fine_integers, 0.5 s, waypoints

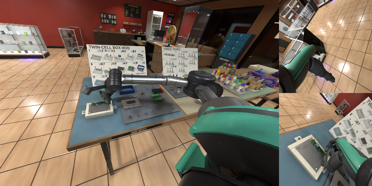R 534 -193 35, 5 -2 -100, 100 -2 5, 4, tips 17 33 105, 20 61 108, 7 44 73, -10 41 64, -22 40 58. L 477 360 297, 0 0 -100, -85 -53 0, 96, tips 15 12 123, 21 -106 124, 4 -106 125, -13 -107 122, -28 -104 102. Base. Head -40 30. Camera 131 -58 398, 58 -56 -59, -64 -76 9
53400,-19331,3463,22139,21643,309,412,1693,3344,10477,1995,6101,10761,679,4412,7271,-977,4115,6437,-2169,4040,5834,47723,35982,29738,-27479,15218,-26,9600,1509,1198,12309,2108,-10566,12423,400,-10620,12530,-1252,-10689,12155,-2812,-10440,10220,0,0,0,-7039,5224

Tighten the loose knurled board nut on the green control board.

53404,-19377,3473,22112,21667,311,0,1282,4121,10393,2363,5153,10589,678,4412,7205,-979,4116,6451,-2131,4040,5762,47699,35944,29763,-27476,15217,-26,9600,1509,1198,12309,2108,-10566,12424,399,-10620,12530,-1252,-10689,12155,-2812,-10440,10220,4,-13,-3,-7033,5225
